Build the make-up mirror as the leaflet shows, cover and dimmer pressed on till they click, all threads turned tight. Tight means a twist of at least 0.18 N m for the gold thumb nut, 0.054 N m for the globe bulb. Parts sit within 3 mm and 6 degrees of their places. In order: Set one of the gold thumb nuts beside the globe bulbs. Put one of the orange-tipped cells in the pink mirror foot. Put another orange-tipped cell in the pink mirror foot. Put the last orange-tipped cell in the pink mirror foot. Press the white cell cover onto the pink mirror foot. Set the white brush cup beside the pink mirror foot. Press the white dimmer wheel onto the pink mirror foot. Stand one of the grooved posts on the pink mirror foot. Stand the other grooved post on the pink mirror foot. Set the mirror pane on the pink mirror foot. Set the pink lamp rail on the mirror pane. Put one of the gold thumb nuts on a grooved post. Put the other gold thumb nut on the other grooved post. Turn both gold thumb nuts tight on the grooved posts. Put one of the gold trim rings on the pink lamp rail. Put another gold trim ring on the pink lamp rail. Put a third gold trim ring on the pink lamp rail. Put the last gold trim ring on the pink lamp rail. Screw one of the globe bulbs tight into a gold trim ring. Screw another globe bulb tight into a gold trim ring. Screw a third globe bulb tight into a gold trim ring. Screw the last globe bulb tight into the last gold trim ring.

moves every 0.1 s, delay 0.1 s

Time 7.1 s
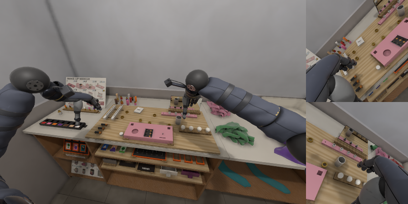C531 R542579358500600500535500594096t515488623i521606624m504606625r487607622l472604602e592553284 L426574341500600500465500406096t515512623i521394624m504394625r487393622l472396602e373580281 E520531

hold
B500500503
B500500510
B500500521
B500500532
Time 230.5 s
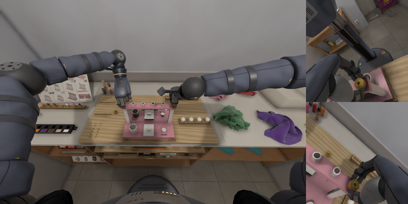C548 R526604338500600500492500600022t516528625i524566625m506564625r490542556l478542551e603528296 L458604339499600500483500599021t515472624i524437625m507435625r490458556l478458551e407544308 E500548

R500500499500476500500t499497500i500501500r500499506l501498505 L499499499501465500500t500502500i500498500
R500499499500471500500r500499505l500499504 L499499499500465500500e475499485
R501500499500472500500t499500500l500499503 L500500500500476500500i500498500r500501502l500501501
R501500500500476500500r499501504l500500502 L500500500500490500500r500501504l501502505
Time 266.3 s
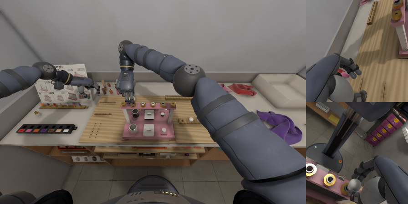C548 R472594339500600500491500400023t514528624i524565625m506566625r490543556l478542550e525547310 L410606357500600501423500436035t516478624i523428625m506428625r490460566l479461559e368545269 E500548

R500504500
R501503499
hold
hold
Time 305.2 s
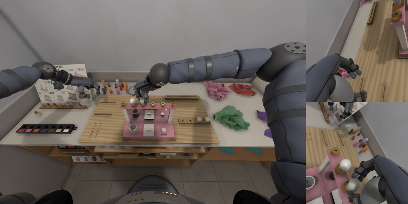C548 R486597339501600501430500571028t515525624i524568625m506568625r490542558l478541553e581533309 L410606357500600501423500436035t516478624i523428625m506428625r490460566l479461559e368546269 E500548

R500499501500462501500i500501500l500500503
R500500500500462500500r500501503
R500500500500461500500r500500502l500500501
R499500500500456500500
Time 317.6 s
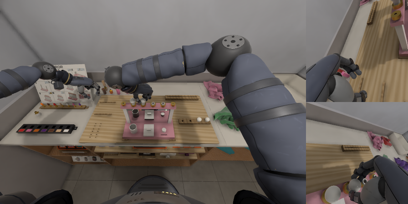C548 R485598340500600500571500570022t514528624i524564625m506565625r490543555l478542551e544530312 L410606357500600501423500436035t516478624i523428625m506428625r490460566l479461559e368545269 E500548

Rt501505499i500498499m500498499e502505502
Rt499500500i500501500m501501500
R501500500500499500500t500499500i500502500m501502500e503507502
R501500500500498500500t500498500i500503500m500503500e504510503
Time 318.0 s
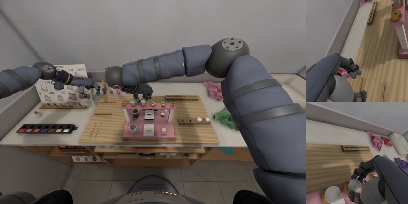C548 R485598340500600501571500570024t514526625i524565625m506566625r490543555l478542551e545531312 L410606357500600501423500436035t516478624i523428625m506428625r490460566l479461559e368545269 E500548

R500500500500487500500t500498500i500503500m500503500e512510504
R500500500500473500500
R501501499500460500500
R502500499500452500500e543502500
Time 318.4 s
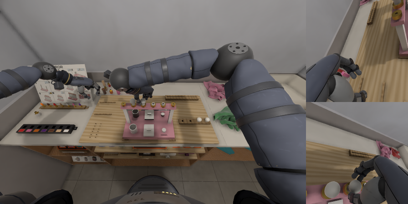C548 R485598340500600500549500587030t514524625i524568625m506569625r490543555l478542551e550534313 L410606357500600501423501436035t516478624i523428625m506428625r490460566l479461559e368545269 E500548

R501500499500448500500
R500500500500446500500
R500499500500447500500e547508493
R501499500499448501500
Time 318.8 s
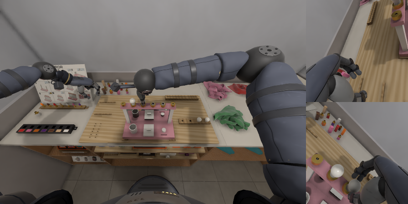C548 R485598339501600500475500597030t514524625i524568625m506569625r490543555l478542551e569536313 L410606357500600501423500436035t516478624i523428625m506428625r490460566l479461559e368545269 E500548

R500500499499451501500e533509492
R500500500500456501500i500501500r500499502l500499501
R500500500500460501500t501500500r500499504l500499503
R500500501500461501500r500498507l501497504
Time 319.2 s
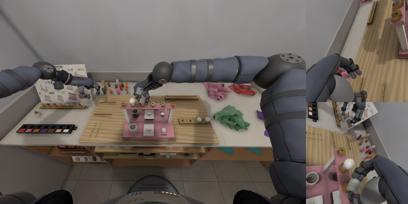C548 R486598339501600500419500559030t514524625i524569625m506569625r490542557l478542551e583539310 L410606357500600501423500436035t516478624i523428625m506428625r490460566l479461559e368545269 E500548

R500499501500461501500l501498505
R501500501500460500500r500500503l500500502e495519504
R501500500500457500500r500500502l500500502
R500500500500454500500r500500502l500500502
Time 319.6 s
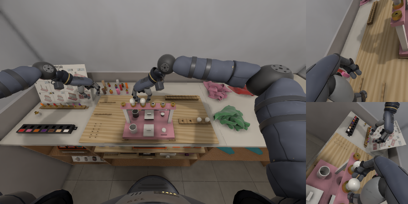C548 R486598339500600500400500505031t515524625i524569625m506569625r490541563l478540556e584547310 L410606357500600501423500436035t516478624i523428625m506428625r490460566l479461559e368546269 E500548

R499501499500451500500r500500502e465517511
R499500500500448500500r500500502l501500502
R500500500500446500500
R500500500501446500500e443498506 Le500500500
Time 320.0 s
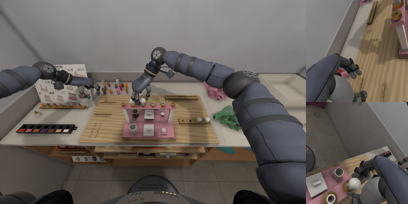C548 R486597339499600500422499437031t515524625i524569625m506569625r490541565l479539559e570554314 L410606357500600501423500436035t516478624i523428625m506428625r490460566l479461559e368545269 E500548

R500500500501446499500l500500501
R500499500501446499500e441484497 Le500499500
R500500500501453499500
R501499501501462499500e463484493
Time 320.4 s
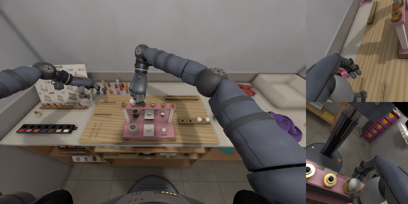C548 R486598339499600499489499401031t515524625i524569625m506569625r490540566l479539560e547553315 L410606357500600501423500436035t516478624i523428625m506428625r490460566l479461559e368545269 E500548

R502500501501477499500
R501499501501491499500
R501500500
hold
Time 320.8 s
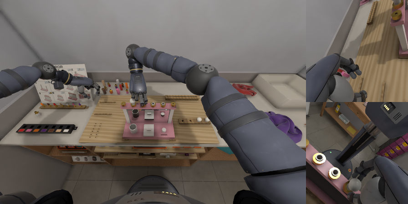C548 R486597340500600500518500402031t515524625i524569625m506569625r490540566l479539560e537548314 L410606357500600501423500436035t516478624i523428625m506428625r490460566l479461559e368545269 E500548

Rt500503500i500497500m500497500
Rt500506500i500495500m500495500
R500500499i500495500m500495500
Rt500501500i499499500m500499500
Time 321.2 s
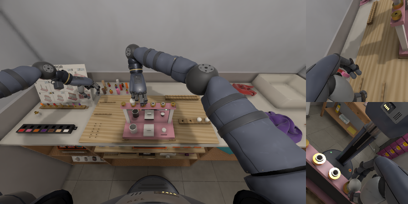C548 R486597339500600500517500402025t515527625i524566626m506567626r490540566l479539560e537548314 L410606357500600501423500436035t516478624i523428625m506428625r490460566l479461559e368545269 E500548

R500500500500501500500t501507498i499498499m500497498r500500499l500500499
R500500500t501513496i499495498m500494497r500500497l501500497
R500500500500503500500t502516495i499493498m500492497
R500499500500513500500r500500497l501501497
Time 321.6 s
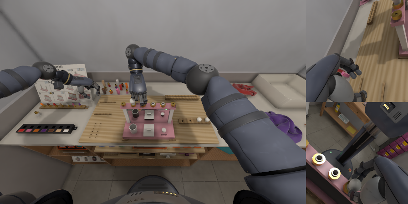C548 R486598339500600500516500401022t515529624i524565625m506566625r490540564l479539558e537548314 L410606357500600501423500436035t516478624i523428625m506428625r490460566l479461559e368545269 E500548

R501499499500526500500t501514496i499492498m500492497r500500497e524501505
R501500499500538500500l500500498
R501500500500546500500t500514496r500500497l500500498e549501504
R500499500500549501500
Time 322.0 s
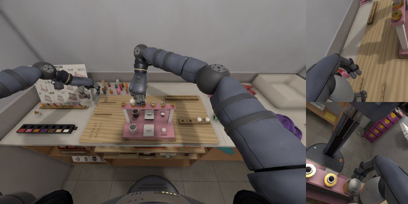C548 R486598339501600500473500404022t516529624i524565625m507566625r490540561l479540555e546549315 L410606357500600501423500436035t516478624i523428625m506428625r490460566l479461559e368545269 E500548

R500499499500550501500r500501497l500501498e555496498
R500499499500550501500
R500499500500550500500e547487491
R499499500500550500500i499493498r500501498l500501498
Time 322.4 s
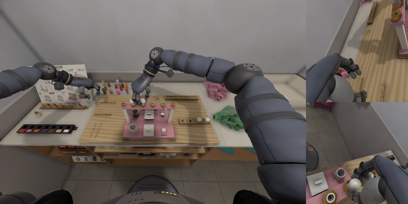C548 R486598339500600500416500446022t515529624i524565625m507566625r490541558l479541553e568548315 L410606357500600500423500436035t516478624i523428625m506428625r490460566l479461559e368545269 E500548

R499499500501549501500e532470487
R499499500501545501500e518459487
R499499500500540501500r499501499e504452487
R499499500500536501500
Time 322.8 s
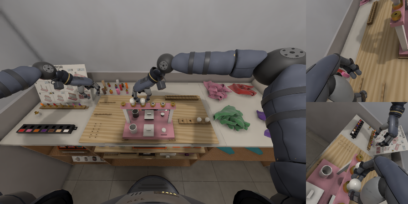C548 R486598339500600500402500518022t515529624i524565625m507566625r490542556l478542551e581531308 L410606357500600501423500436035t516478624i523428625m506428625r490460566l479461559e368545269 E500548

R499499500500532501500e481447485
R499499501500530500500
R500499501500529500500e472460486
R500499500499530500500e484484494
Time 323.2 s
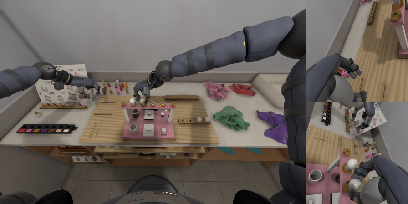C548 R486598339501600501416500555022t515529624i524565625m507566625r490543556l478542551e574514303 L410606357500600501423500436035t516478624i523428625m506428625r490460566l479461559e368545269 E500548

R500500500499533500500e493503503
R500500501500536501500e494515510
R500499502501541501500e489521514
R500499501500547500500
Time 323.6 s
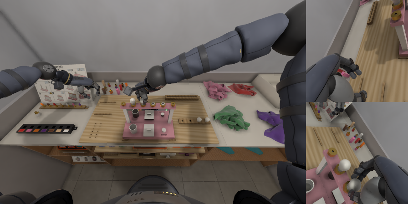C548 R485598339500600500453500588022t515529624i524565625m507566625r490543556l478542551e569512304 L410606357500600501423500436035t516478624i523428625m506428625r490460566l479461559e368545269 E500548

R500499501500550500500
R500499501500550499500
R501499500500545499500
R501499500500540500500e468511504
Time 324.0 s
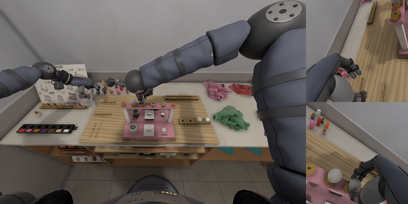C548 R485598339500600500522500598022t513529624i524564625m507566625r490543556l478542551e556516307 L410606357500600501423500436035t516478624i523428625m506428625r490460566l479461559e368545269 E500548

R502499501501537500500t504515496e478524509
R502499501500535500500e483534512
R503500500500525499500e490528509
R502500500500511499500t507516496i499496499m499491497
